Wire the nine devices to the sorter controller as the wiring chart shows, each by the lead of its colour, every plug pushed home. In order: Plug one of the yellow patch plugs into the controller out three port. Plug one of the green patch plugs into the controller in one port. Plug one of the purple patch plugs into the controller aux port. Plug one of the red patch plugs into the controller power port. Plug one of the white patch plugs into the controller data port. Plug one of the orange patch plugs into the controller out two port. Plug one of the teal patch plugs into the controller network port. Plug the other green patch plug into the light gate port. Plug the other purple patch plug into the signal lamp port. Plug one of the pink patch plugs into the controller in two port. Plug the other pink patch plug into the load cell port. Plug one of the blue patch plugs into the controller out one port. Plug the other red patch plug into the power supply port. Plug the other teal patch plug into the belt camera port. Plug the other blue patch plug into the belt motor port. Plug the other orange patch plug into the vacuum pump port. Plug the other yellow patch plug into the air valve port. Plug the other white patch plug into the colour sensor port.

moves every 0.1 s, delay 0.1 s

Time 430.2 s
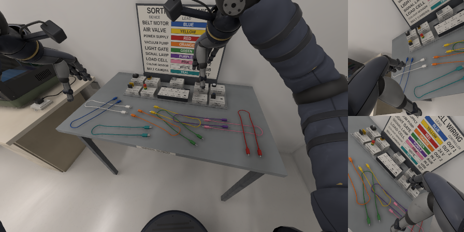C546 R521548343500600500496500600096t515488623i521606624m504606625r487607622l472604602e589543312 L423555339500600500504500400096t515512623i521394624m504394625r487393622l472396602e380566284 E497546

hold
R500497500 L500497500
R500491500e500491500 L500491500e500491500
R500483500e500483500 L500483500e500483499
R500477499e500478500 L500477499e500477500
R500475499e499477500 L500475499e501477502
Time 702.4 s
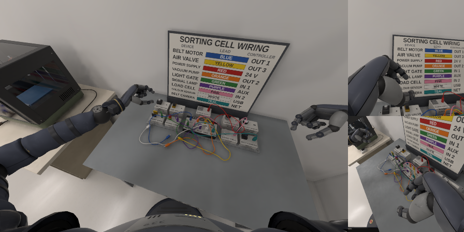C551 R603584302436566460466522591016t515525624i515569625m506543574r490540566l478539559e617497248 L477597361582548532497559420016t514475625i515432626m506457574r490460566l479461559e377584272 E500550

L520515507497478493500e533546499
L515518503493478494500e535544495
L510523498490478496500e536542491
L505526494488479497500e536538487
L502529491486480498500e535534484
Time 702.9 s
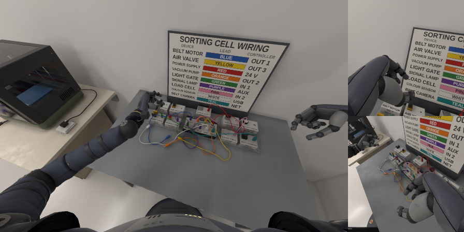C551 R603584302436566460466522591016t515525624i515569625m506543574r490540566l478539559e617497248 L485607364568546557535548420016t514475625i515432626m506457574r490460566l479461559e394608271 E500550

L500531487484482499500e535531483
L499531483482484500500e534527481
L498530480482486500500e532523481
L499529478482488501500e529519481
L499527477483490501500e527515483
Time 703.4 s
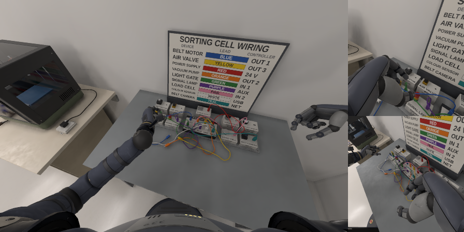C551 R603584302436566460466522591016t515525624i515569625m506543574r490540566l478539559e617497248 L484624355550564558560522423016t514475625i515432626m506457574r490460566l479461559e413623261 E500550

L499523478485492501500e523512484
L500520479486494500500e520509486
L500516482488495500500e517507488
L500512486491497501500e513505491
L500508490493498501500
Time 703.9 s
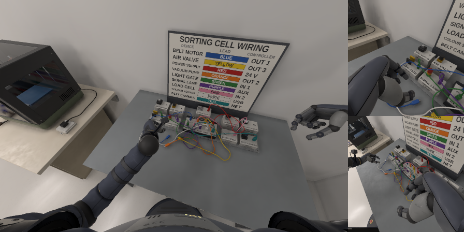C551 R603584302436566460466522591016t515525624i515569625m506543574r490540566l478539559e617497248 L483636343543578545569503428016t514475625i515432626m506457574r490460566l479461559e425630252 E500550

L500505494
hold
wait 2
L499499500
L499502499499499499500
L501519501
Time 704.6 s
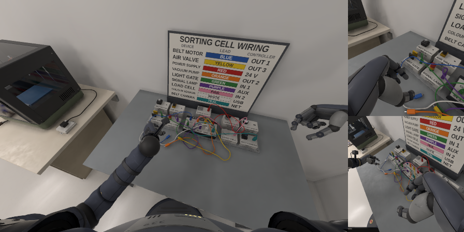C551 R603584302436566460466522591016t515525624i515569625m506543574r490540566l478539559e617497248 L483638341542580542570501429016t514475625i515432626m506457574r490460566l479461559e427631250 E500550

L504537503
L505542504
L505538505e502501496
L505531506e502500500
L504523505
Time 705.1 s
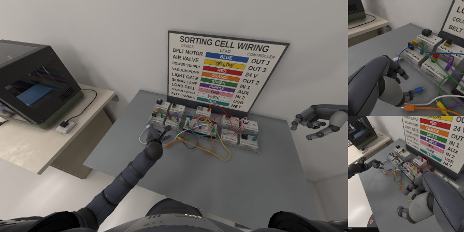C551 R603583302436566460466522591016t515525624i515569625m506543574r490540566l478539559e617497248 L485655343542580542571499429016t514475625i515432626m506457574r490460566l479461559e428631247 E500550

L503512502
hold
hold
L500500500
L500502501
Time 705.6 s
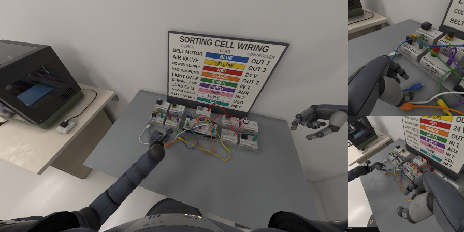C551 R603584302436566460466522591016t515525624i515569625m506543574r490540566l478539559e617497248 L487661344542580542571499429016t514475625i515432626m506457574r490460566l479461559e429632247 E500550

L503510505502500499500
L507518508503500498500e500499508
L507519508e497498514
L505514507e500498511
L503509505e503499506
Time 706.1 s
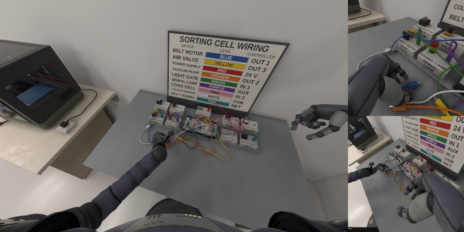C551 R603584302436566460466522591016t515525624i515569625m506543574r490540566l478539559e617497248 L489668347544579544571500430016t514475625i515432626m506457574r490460566l479461559e429631250 E500550

L502505502
hold
L500502500
Lt499495500i500505500
Lt499494500i500506500
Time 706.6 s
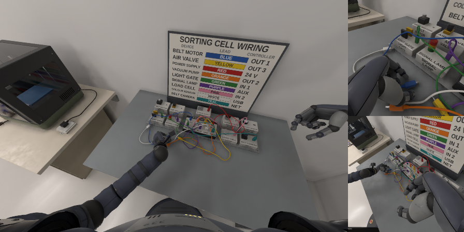C550 R603584302436566460466522591016t515525624i515569625m506543574r490540566l478539559e617497248 L490670348544578544571500429016t516475624i515432626m506457574r490460566l479461559e430631252 E500550

hold
Lt499495500i500507500
Lt499495500i500507500
Lt499495500i500507500
Lt499494499i501508499
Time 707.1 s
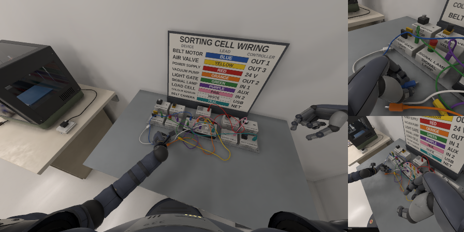C550 R603584302436566460466522591016t515525624i515569625m506543574r490540566l478539559e617497248 L490670348544578544571500429004t516468625i515440626m506457574r490460566l479461559e430631252 E500550

Lt499498499
Lt500493498i502508497r500500499
Lt500487496i502513495m500500497r500500497l500499498
Lt501482494i503517493l501500497
Lm500500497r500500497l501499497
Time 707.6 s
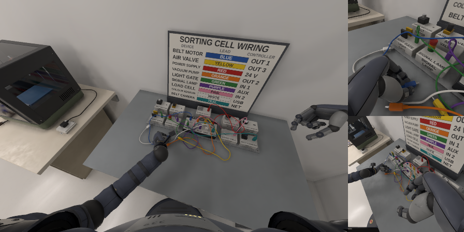C550 R603584302436566460466522591016t515525624i515569625m506543574r490540566l478539559e617497248 L490670348544578544571500429001t516466625i516443626m506456573r490460564l479461558e430631252 E500550

Lm500500497r500500497l501499497
Lm500500497
Lm500500497r500500497l500500498
L499500500m500500497r500500497l500500498
L499492501
L499480502t500486496i501514495m500500497r500499497l500499498
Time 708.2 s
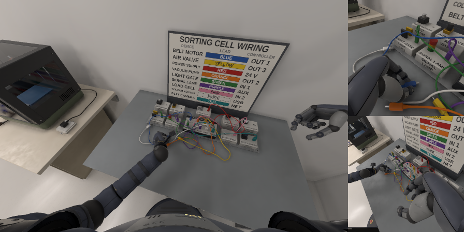C551 R603584302436566460466522591016t515525624i515569625m506543574r490540566l478539559e617497248 L490670348544579544571500429001t516465624i517443626m506456567r490460559l479460554e430631252 E500550

L500469506501501501500t500491497i500509497m500500497l500499498
L500463510502503504500t501492498i501508498e495496515
L500463514505509509500m500499498r500498499e489493522
L500467516507515514500t501492498m500499499
L500473517508517516500i501509497m500499500
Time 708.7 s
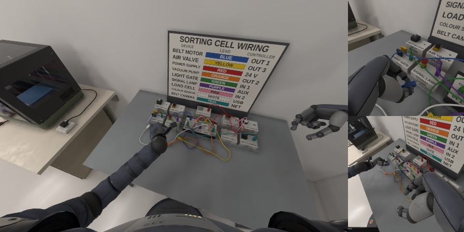C551 R603584302436566460466522591016t515525624i515569625m506543574r490540566l478539559e617497248 L490652353540580544563511423002t516466625i516442626m506456564r490458557l478459551e428629258 E500550

L500477517509518517500
L500480517509518517500
L500482517508517516500
L500485517508517516500e481482522
L500487517509518517500e480480522
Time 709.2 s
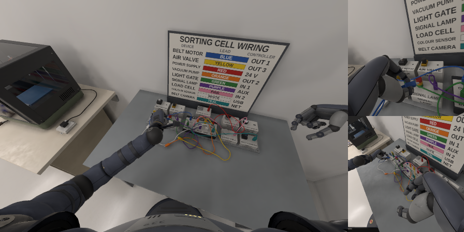C551 R603583302436566460466522591016t515525624i515569625m506543574r490540566l478539559e617497248 L490640363529584546527539412002t516466625i516443626m506455564r490457556l478459551e419622270 E500550

L499488517509518517500t501491497r499500501l500500501
L499489517508517516500t501489496i502510496r499500500l500499500
L500490518508517516500t501487496i502512496m500500499
L500490518509518516500t501492498i501508497
L499492518509518516500t501491498i501510497
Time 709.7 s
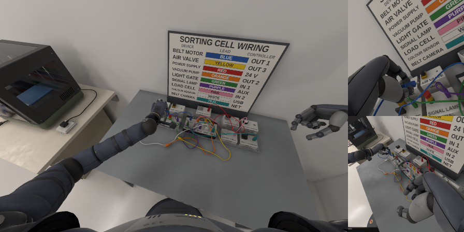C551 R603584302436566460466522591016t515525624i515569625m506543574r490540566l478539559e617497248 L490634373518583552482555419002t516466624i516443626m506455564r490457557l478458551e410611282 E500550

L499493517508517516500t501489497i502512496
L499494517508517516500t501487496i502513496
L500495518508518517500t501485495i503514495r500500499
L500496519508518517500t501484495i503516494
L499497519509518516500t501483494i503517493
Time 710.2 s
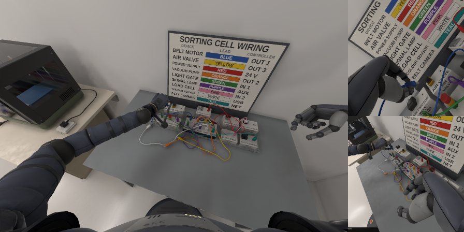C551 R603584302436566460466522591016t515525624i515569625m506543574r490540566l478539559e617497248 L490631383510578561440554441002t517465624i517443626m506455563r490457556l478458551e405598292 E500550

L499498518509518516500
L499498518508517516500
L499500518508517516500
L499502518508517517500
L498503519508517517500t501486496i502514495
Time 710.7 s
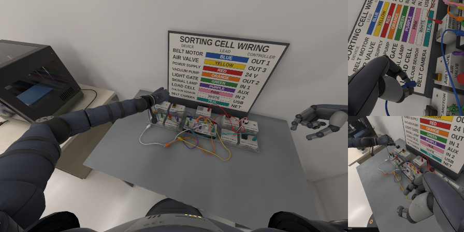C551 R603584302436566460466522591016t515525624i515569625m506543574r490540566l478539559e617497248 L489630394509570571411537475001t516465624i516443626m506455563r490457556l478458551e406581303 E500550

L498504518508518517500t501485495i502516494
L498509516508518517500t501484495
L498513514508516516500
L499522509506512511500t501486495i502514495
L500530505503507507500t501491497i502509497l500500499
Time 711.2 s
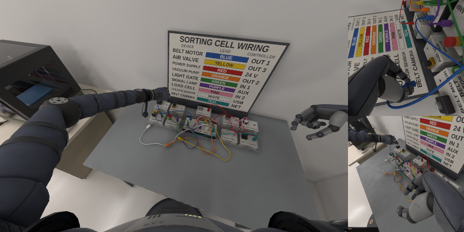C551 R603584302436566460466522591016t515525624i515569625m506543574r490540566l478539559e617497248 L488635403513561578401508509001t516465625i516443626m506455563r490457556l478458551e416570312 E500550

L500531501
L500525500t500492498i501508498l501500500
L499514499500500500500i501508497m500500501r500500501
L499504499t500492498l501501501
hold
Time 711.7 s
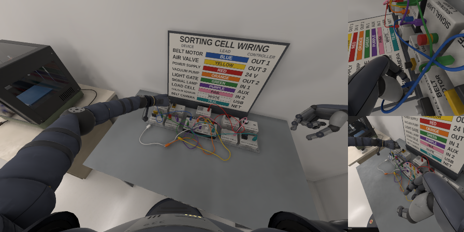C551 R603584302436566460466522591016t515525624i515569625m506543574r490540566l478539559e617497248 L488647404513560579401504514002t516466625i516442626m506455563r490457556l478458551e423580311 E500550

hold
hold
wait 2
L500499501
hold
hold
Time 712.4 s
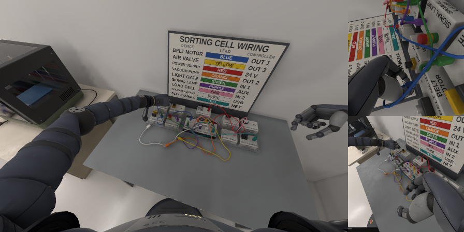C551 R603584302436566460466522591016t515525624i515569625m506543574r490540566l478539559e617497248 L488647404513560579401504514002t516466625i516442626m506455564r490457557l478459552e423580311 E500550

hold
L501502499501500501500
L501504498502500503500
L501505498
L500504499
L500504500
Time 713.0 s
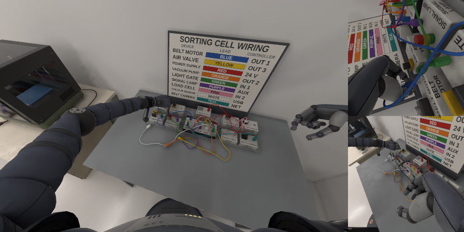C551 R603584302436566460466522591016t515525624i515569625m506543574r490540566l478539559e617497248 L489649404512559580401501514002t516466625i516442626m506455564r490457557l478459552e424580311 E500550

L500504500
hold
hold
hold
hold
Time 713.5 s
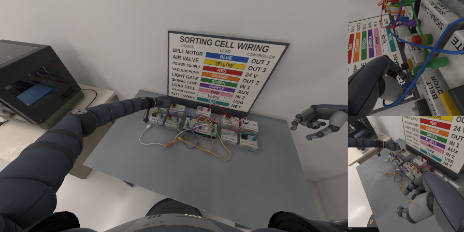C551 R603584302436566460466522591016t515525624i515569625m506543574r490540566l478539559e617497248 L489650404512559580401501514002t516466625i516442626m506455564r490457557l478459552e424582311 E500550

L499500500t500491497i501511497l500500501
L498500501t501486495i503515494
L498503501t501485495i503517494l500499500
L498506501t501485495m500500499r500500499
L496508501t501483494i503518493
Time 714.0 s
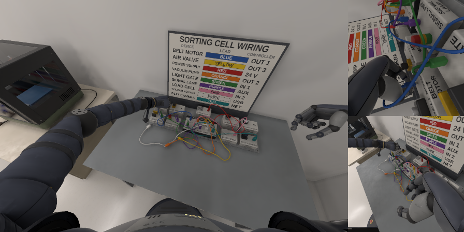C550 R603584302436566460466522591016t515525624i515569625m506543574r490540566l478539559e617497248 L488650404512559580401502514001t515465624i516443626m506455564r490457557l478459552e424582311 E500550

L496510501t502480493i504522491r500499499
L495511501t502477491i504525489l500500499
L495511502t504475490i505528487
L495510502t505472488i506531485
L495507502t506470486i507534483
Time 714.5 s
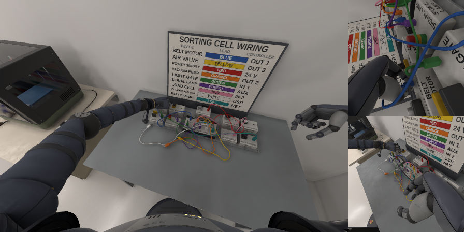C550 R603584303436566460466522591016t515525624i515569625m506543574r490540566l478539559e617497249 L488653404513559580401502514000t513464624i516442626m506455563r490457556l478458551e426584311 E500550

L497503501t506470486i507534482l501500500
L499500500t506470486
L499500500
L499500500
hold
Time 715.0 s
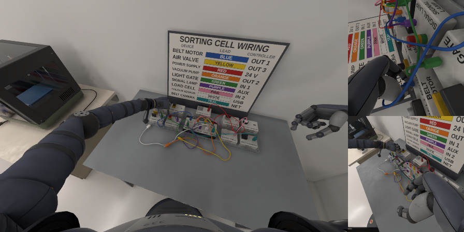C551 R603584302436565460466522591016t515525624i515569625m506543574r490540566l478539559e617497248 L488652404512559580401502514000t514463624i516442626m506455563r490457556l478458551e425584310 E500550

hold
Lt504472487i506531484r500501500l500500501
Lt503486495i503517493m500501505r500500503
Lt502502499i500499498m500503507r500504506l501502505
Lt501508500i499493499m500501506r500502505l501503507
Lt501509500i499492499l501502506
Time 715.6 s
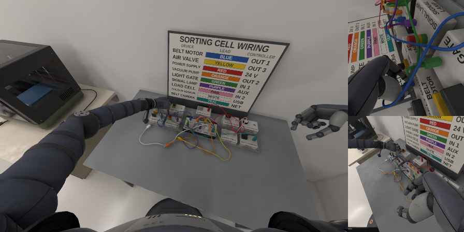C551 R603584302436566460466522591016t515525624i515569625m506543574r490540566l478539559e617497248 L488652404512559580401501514000t514464624i516441626m506456567r490458559l478459552e425584310 E500550

Li499493500m500500502r500500502l500501504
Lt500503501i499497501m500500502r500500502
Li500500501m500500502r500500502
L500496498t500499500i500502500m500500502r500500502
L500491492t500499500m500500502r500500502
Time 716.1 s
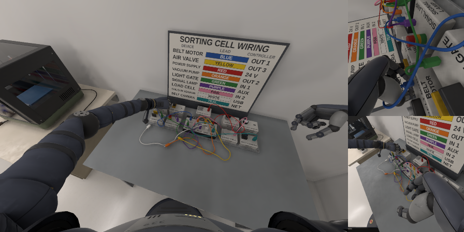C551 R603584302436566460466522591016t515525624i515569625m506543574r490540566l478539559e617497248 L488652404512559580401501514013t515473624i515433626m507457571r490460564l478461559e425584310 E500550

L498484485m500500502r500500502
L496476478
L492469472t500503500i500497500
L487462468498499499500t500504500
L479460467493496497500t500504500
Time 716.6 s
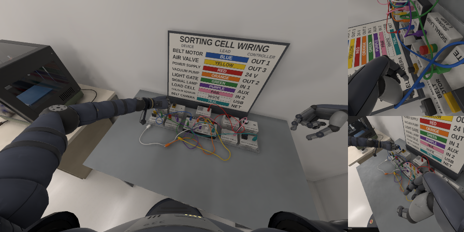C551 R603584302436565460466522591016t515525624i515569625m506543574r490540566l478539559e617497248 L486642394512559580401501514011t515472624i515434625m507457574r490460566l478461559e411574308 E500550

L471463465486492494500t500501500
L466467464482489492500
L463469464480487491500
L462471463479487490500
L461473463479487490500
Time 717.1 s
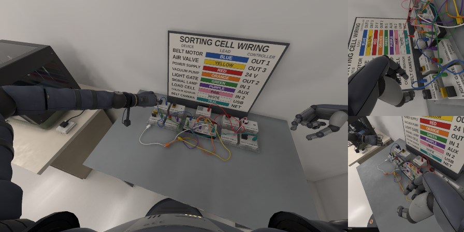C551 R603584302436565460466522591016t515525624i515569625m506543574r490540566l478539559e617497248 L470623374508576564401514496016t515475624i515432625m507457574r490460566l478461559e391546300 E500550

L467478470482489492500
L479486481488493495500
L487492489492496497500
L490494492494496498500e494492489
L490493491494496498500e490499487
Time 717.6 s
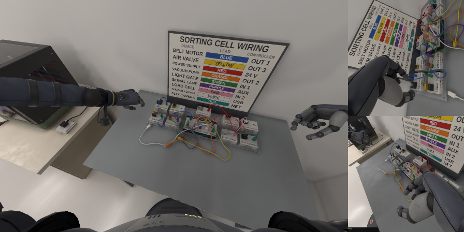C550 R603583302436566460466522591016t515525624i515569625m506543574r490540566l478539559e617497248 L455613359509590543406522474016t515475624i515432625m507457574r490460566l478461559e383528288 E500550

L488493490494496497500e489499485
L488493490494497497500e489501485
L486492487493496497500e487504482
R500500500 L477486479488492495500e478505466
L467481470482488492500e472514452
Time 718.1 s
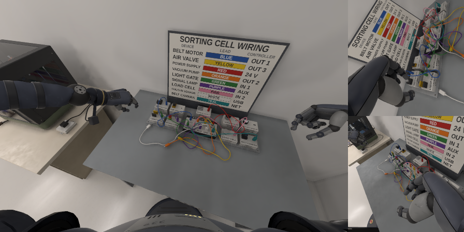C551 R603583302436566460466522591016t515525624i515569625m506543574r490540566l478539559e617497248 L449609353511594533409523465016t515475624i515432625m507457574r490460566l478461559e376529279 E500550

L461479465479487491500e472524446
L460479464479487490500e476534445
L461480465479487490500e482540448
L462482466478487491500e488540453
L462482467478487491500e495535461
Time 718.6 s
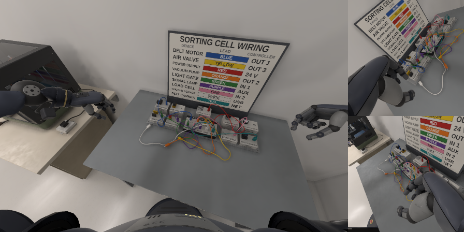C550 R603583302436566460466522591016t515525624i515569625m506543574r490540566l478539559e618497248 L429598334524597503425520437016t515475624i515432625m507457574r490460566l478461559e363544251 E500550

Re500499500 L463482467478487490500e499526466
L464484468478487490500e500516471
L465486469478487490500e502514476
L468485472479487490500e502511480
L471487475480488491500e502504483
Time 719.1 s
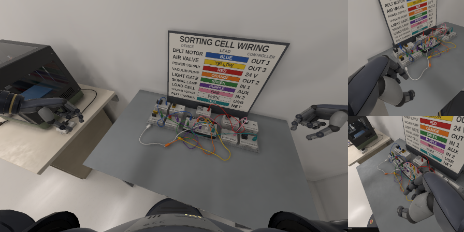C551 R603583302436565460466522591016t515525624i515569625m506543574r490540566l478539559e617497248 L409589315544586474447501415016t515475624i515432625m507457574r490460566l478461559e362558231 E500550

L480492482484491493500e501494488
L490495491489494495500e499482494
L494498495491496496500e498477497
Re499500500 L495498496492496496500e499477498
Re499500499 L494497495493496496500e500478498
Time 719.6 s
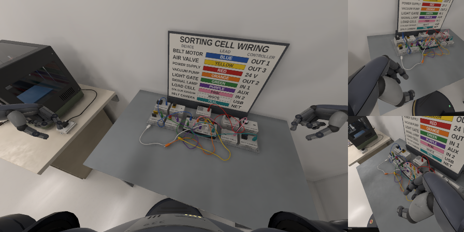C551 R603584302436566460466522591016t515525624i515569625m506543574r490540566l478539559e617497248 L400585306559571461461483410016t515475624i515432625m507457574r490460566l478461559e362554225 E500550

L495498496494497497500e501484499
L498499498e500493501
Le500498501
hold
hold
